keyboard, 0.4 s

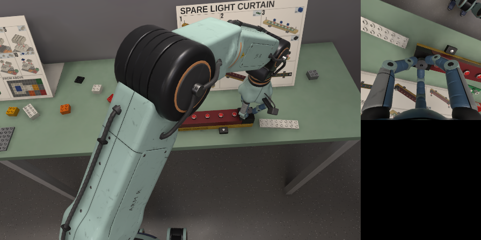R 176 652 433, 0 100 0, -98 0 18, 20, tips 0 -17 145, 17 9 146, -16 9 146. Base. Camera 722, -6 85 53, 100 7 0

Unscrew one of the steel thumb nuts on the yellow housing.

> q36 x15
